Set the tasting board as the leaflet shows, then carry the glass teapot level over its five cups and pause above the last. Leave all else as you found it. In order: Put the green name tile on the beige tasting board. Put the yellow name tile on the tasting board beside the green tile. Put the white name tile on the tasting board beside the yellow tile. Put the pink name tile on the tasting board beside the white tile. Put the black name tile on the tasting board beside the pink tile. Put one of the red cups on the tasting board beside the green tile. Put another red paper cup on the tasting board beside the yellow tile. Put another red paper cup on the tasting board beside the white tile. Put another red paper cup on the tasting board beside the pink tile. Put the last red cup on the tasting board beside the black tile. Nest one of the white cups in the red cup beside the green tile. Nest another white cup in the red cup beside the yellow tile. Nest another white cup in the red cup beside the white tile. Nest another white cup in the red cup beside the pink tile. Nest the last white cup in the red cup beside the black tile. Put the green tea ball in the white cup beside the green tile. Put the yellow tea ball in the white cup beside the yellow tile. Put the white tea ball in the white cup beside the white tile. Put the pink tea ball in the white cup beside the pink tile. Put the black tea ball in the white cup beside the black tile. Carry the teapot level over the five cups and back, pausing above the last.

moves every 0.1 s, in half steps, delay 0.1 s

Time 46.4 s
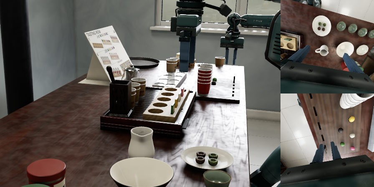C516 R613594707500600499403500526024e682538677 L527552479500600499475500403110e586505434

R551550568
R531544543
R510536515
R500520500
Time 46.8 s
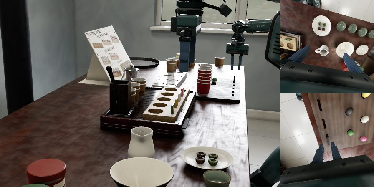C516 R622604719500600499403500526024e683537677 L528552480500600499475499403110e586505434

hold
hold
hold
hold
R497520499
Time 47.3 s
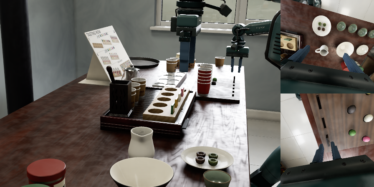C516 R622605719500600500403500526024e683537677 L527552479500600499475499403110e586505434

R496542500
R496550500
R497542499e488504504
R499524498e493506504
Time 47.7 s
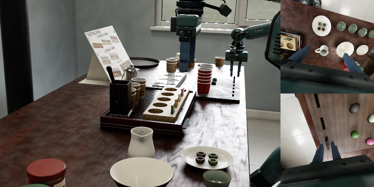C516 R621613719500600500403500526024e680537678 L527552479500600499475499403110e586505434

R500508500e498504501
hold
R500500500500500500476
hold
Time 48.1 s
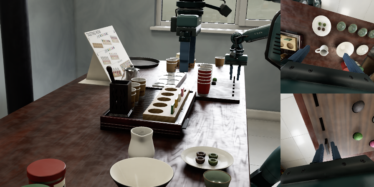C516 R621615719500600500403500526024e680538678 L527552479500600499475500403110e586505434

hold
hold
hold
hold
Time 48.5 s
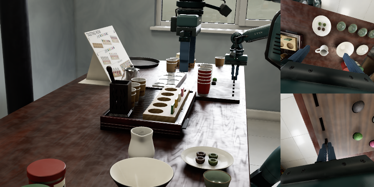C516 R621615719500600500403500526006e680538678 L527552479500600499475499403110e586505434

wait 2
R500476500
R499448498
R489426488
R477416473
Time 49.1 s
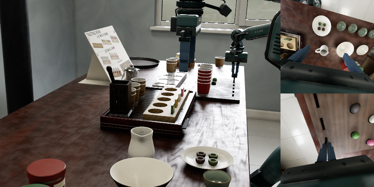C516 R621608718500600500403500526006e682537677 L527552479500600499475499403110e586505434

R466412461e500502500
R460412453e491506505
R453420443
R446430435
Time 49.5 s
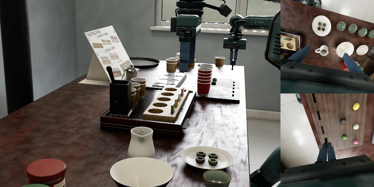C516 R613589710500600500403500526006e681538678 L528552479500600499475499403110e586505434

R439444430
R436456423
R433470418
R432480416
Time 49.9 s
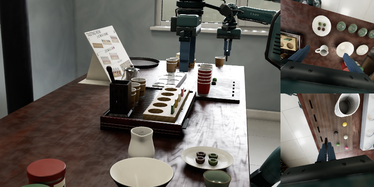C516 R600578694500600500403500526006e672536682 L527552479500600499475499403110e586505434

R430490417
R429496415
R429500415
R429502415e416490507
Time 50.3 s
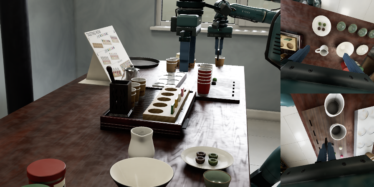C516 R585576676500600500403500526006e656535686 L527552479500600499475499403110e586505434

R429502415e414484504
R429500415
R432500416
R432504416
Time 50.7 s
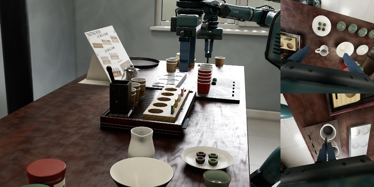C516 R570576657500600500403500526006e636532685 L527552479500600499475499403110e586505434

R432514416
R431526419
R436542423
R441556429
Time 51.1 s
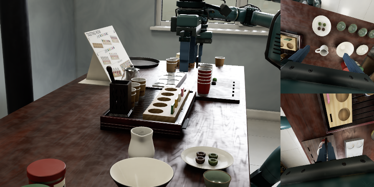C516 R556580640501600500403501526006e615533680 L527552479500600499475499403110e586505434

R450568438e433518467
R459572451
R476560472
R491542491
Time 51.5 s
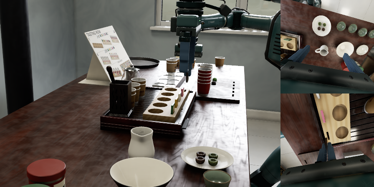C516 R545594627501600500403501526006e604537673 L527552479500600499475499403110e586505434

R501520502
hold
R501500502
hold
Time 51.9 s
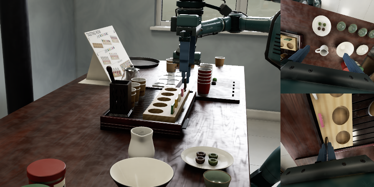C516 R545598627500600500403500526006e604538674 L527552479500600499475499403110e586505434

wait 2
R500508500
R498516501
R498520501
R500518500
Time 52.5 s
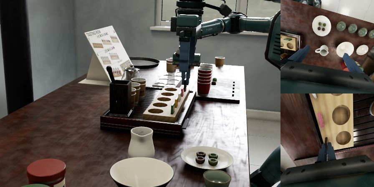C516 R545601627500600500403500526006e604539673 L527552479500600499475499403110e586505434

R500522500
R501524502
R501516502
R500504500
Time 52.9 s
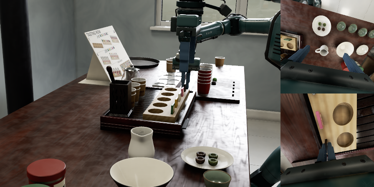C516 R545605627500600500403500526006e604541673 L527552479500600499475499403110e586505434

hold
hold
R500502500500500500518
hold
hold
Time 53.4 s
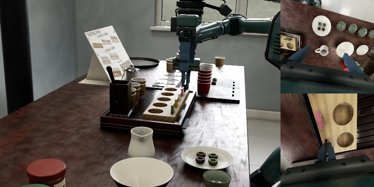C516 R545605627500600500403500526014e604541673 L527552479500600499475499403110e586505434

hold
hold
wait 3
R500474500
R503448505
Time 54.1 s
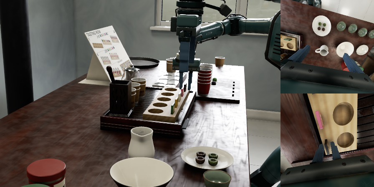C516 R545605627500600500403500526024e604541673 L527552479500600499475499403110e586505434

R523438527
R544440551
R554438565
R554436566500500500540
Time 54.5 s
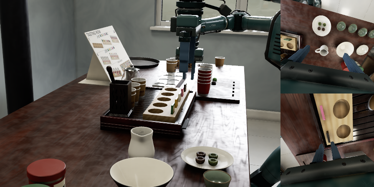C516 R551592635500600500403500526024e615536679 L527552479500600499475500403110e586505434

R556438566500500500540
R556446566501500497540
R557474567501500497537
R555504564
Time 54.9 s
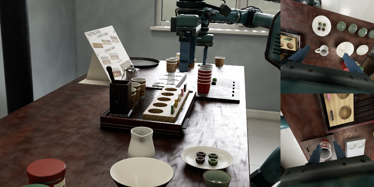C516 R563579649500600500403500526049e631533685 L528552479500600499475500403110e586505434

R535524543
R512530514
R500520500
hold
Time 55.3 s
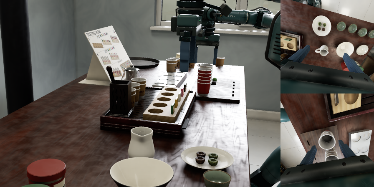C516 R569584656500600500403500526073e638535686 L527552479500600499475500403110e586505434

R500500500
hold
hold
R504516503e506496499
R505530504500500500497
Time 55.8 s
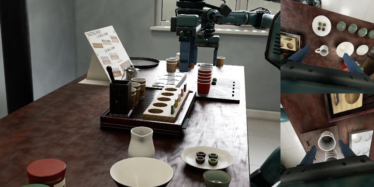C516 R570586656500600500403500526073e638535686 L527552479500600499475500403110e586505434

R504534503
R503532501500500500497
R500520500
R502508499500500500497
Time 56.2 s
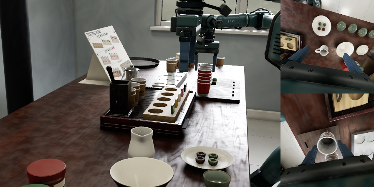C516 R570592657500600500403500526067e639536686 L527552479500600499475499403110e586505434

hold
R500500500500500500497
hold
hold
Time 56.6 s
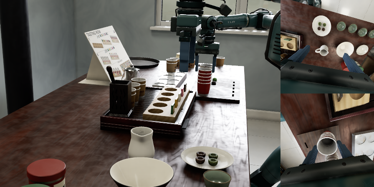C516 R570592657500600500403500526062e639536686 L527552479500600499475499403110e586505434

R500500500500500500497
hold
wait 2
R500500500500500500497
R500500500500500500496
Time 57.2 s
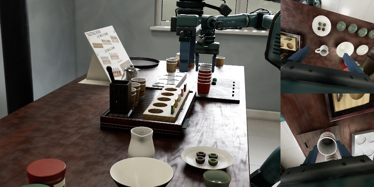C516 R570592657500600500403500526059e639536686 L527552479500600499475499403110e586505434

R500500500500500500508
R500500500500500500508
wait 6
R500480500
R500458500
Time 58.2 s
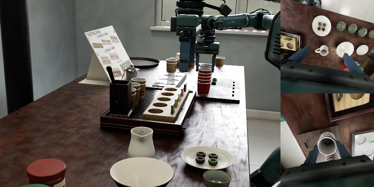C516 R570592657500600500403500526057e639536686 L527552479500600499475499403110e586505434

R500434500
R495420496
R478428466
R460448435
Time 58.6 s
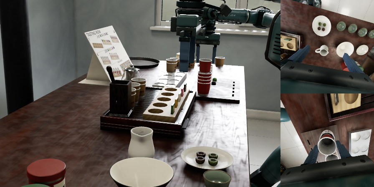C516 R569577655500600500403500526057e635532685 L528552479500600499475499403110e586505434

R451468417e413476480
R448482412e412476473
R447492410
R446498409
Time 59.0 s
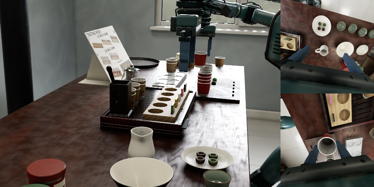C516 R559571638501600500403500526057e616528680 L527552479500600499475499403110e586505434

R446500409
R446500409
R447500410
R447500410
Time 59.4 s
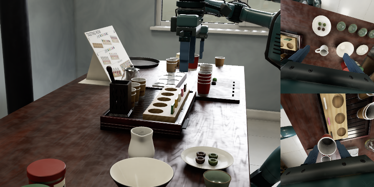C516 R547570618501600500403501526057e598526668 L527552479500600499475499403110e586505434

R446502409
R446500409e436488427
R445500411
R445500411
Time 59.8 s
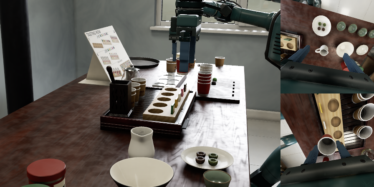C516 R536570599501600500403501526057e583524652 L527552479500600499475499403110e586505434

R447502410
R447502410499500503500
R445510411
R446522413
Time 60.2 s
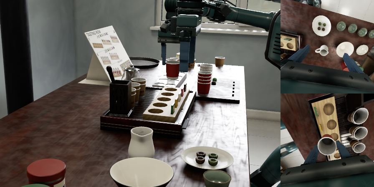C516 R525571579501600500403501526057e573524632 L527552479500600499475499403110e586505434

R452540419
R455556426
R462568439
R469572453
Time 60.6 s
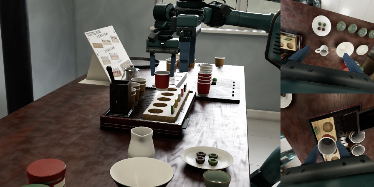C516 R515580562501600500403501526057e569530611 L527552479500600499475499403110e586505434

R482560473
R494542492
R498522501
hold
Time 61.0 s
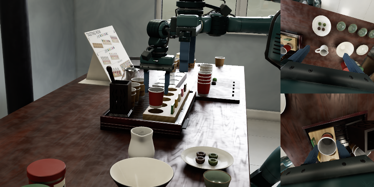C516 R512592557500600500403500526057e569535606 L527552479500600499475499403110e586505434

hold
hold
hold
R501518502
R501534502
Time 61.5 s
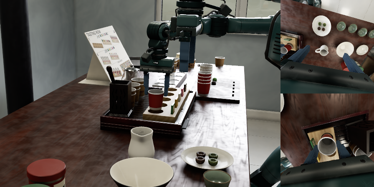C516 R511592557500600500403500526057e569536606 L527552479500600499475499403110e586505434

R501538502
R498528501
R500516500
hold
